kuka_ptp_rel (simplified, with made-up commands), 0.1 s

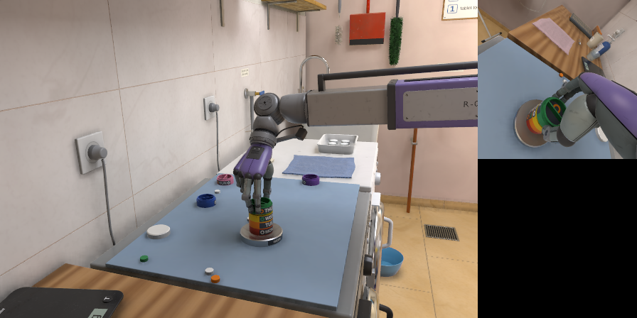R joints -12 86 153 37 -85 -89, 634 238 950, -2 -1 -100, -15 99 -1, 49, tips 15 14 122, 24 78 123, 6 78 123, -8 29 64, -17 31 56. Torso joints 699. Base. Camera 162 930 1307, 58 -76 -28, -80 -60 -4

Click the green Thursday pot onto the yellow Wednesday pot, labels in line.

PTP_REL {A1 0.01, A2 -0.14, A3 -0.1, A4 0.01, A5 0.11, A6 -0.09}
GRIP(34.3)
SET_thumb({thumb_x 0.6, thumb_y 5.8, thumb_z -2.8})
SET_index({index_x -0.3, index_y -2.9, index_z -0.2})
SET_middle({middle_x -0.3, middle_y -3.1, middle_z -0.7})
